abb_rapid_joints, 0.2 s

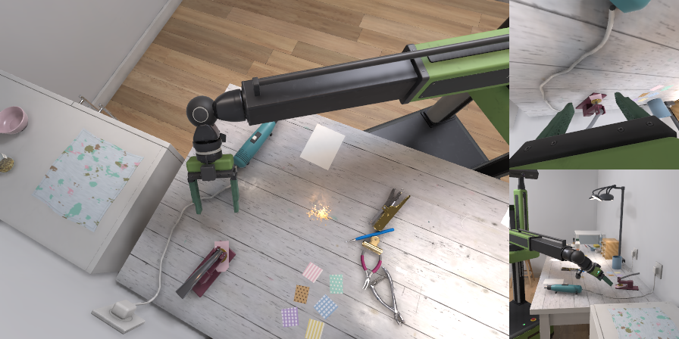R joints 11 346 48 -85 -85, 958 22 69, 22 71 -66, -95 30 1, 90. Torso joints 499. Camera 858 192 743, -4 -33 -94, -94 33 -8
MoveAbsJ [10.7,346.2,48.2,-85.0,-85.1], vmax, fine, tool0;
g_MoveTo 90.4;
Set_torso [498.7];

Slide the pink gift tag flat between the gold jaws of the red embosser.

Stop;
